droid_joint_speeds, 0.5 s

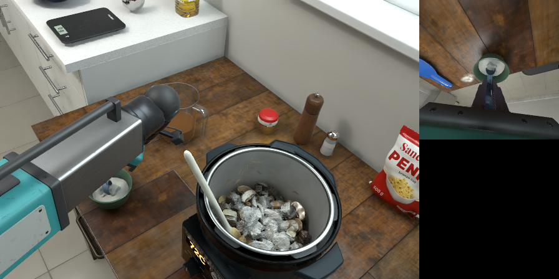R joints 68 84 159 28 -101 -121, 384 -511 90, 32 43 -84, -81 59 0, 15. Torso joints 626. Camera -176 -356 767, 54 -46 -71, -60 -80 6

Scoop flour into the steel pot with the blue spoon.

[-0.20, 0.07, -0.076, -0.51, 0.29, 0.16, 1.00, 0.000]
